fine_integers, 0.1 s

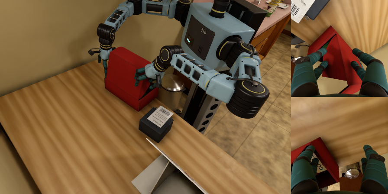R 521 -196 871, 2 -5 -100, 7 -100 5, 112, tips 18 -67 130, 19 66 131, -19 67 131, -19 -65 131. L 404 73 962, 25 -38 -89, 94 -14 32, 61, tips 19 38 131, 19 -38 131, -19 -38 131, -19 38 131. Base. Camera 714 689 1541, -34 -63 -70, -92 37 11
52097,-19639,87150,30881,1131,238,11170,1849,-6677,13031,1857,6575,13125,-1857,6656,13132,-1857,-6472,13142,40385,7341,96238,20758,16846,-596,6053,1867,3828,13092,1857,-3845,13125,-1857,-3850,13148,-1857,3796,13105,0,0,0

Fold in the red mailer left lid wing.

52113,-20022,86408,30516,967,26,10099,1863,-5256,13457,1857,6571,13145,-1857,6648,13138,-1857,-6948,12960,40132,6403,97077,20943,17104,649,6041,1867,3812,13091,1857,-3816,13124,-1857,-3864,13165,-1857,3820,13108,-1,-7,-4
